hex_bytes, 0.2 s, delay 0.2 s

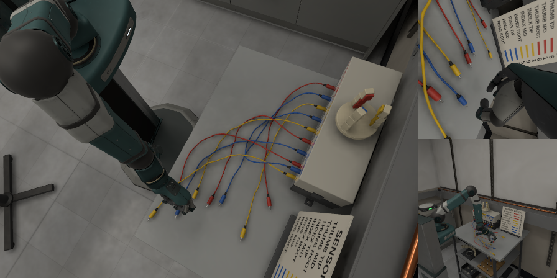R -217 872 67, -25 88 -41, 91 6 -42, 10, tips 18 30 107, 18 65 108, 6 44 74. Base. Camera 945, -13 94 31, 99 13 0

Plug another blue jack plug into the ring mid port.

8427EA8CF80A811847E6A800800800800800800800800800800800800
